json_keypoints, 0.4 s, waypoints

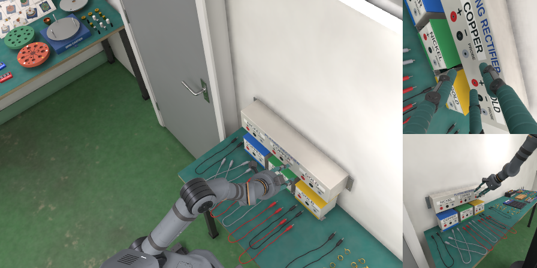R 189 -531 1052, 16 -76 -63, 42 -52 74, 49. Base. Camera -430 100 2564, 53 -27 -80, -60 -79 -14
{"arm": {"points": [170.6, -438.9, 1127.5, 175.0, -512.8, 1027.0, 203.6, -548.6, 1078.0]}, "base": [0.0, 0.0, 0.000]}

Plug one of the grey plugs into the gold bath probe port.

{"arm": {"points": [175.1, -432.9, 1121.2, 181.4, -514.5, 1028.7, 197.5, -545.5, 1075.5]}, "base": [0.3, 0.0, 0.001]}
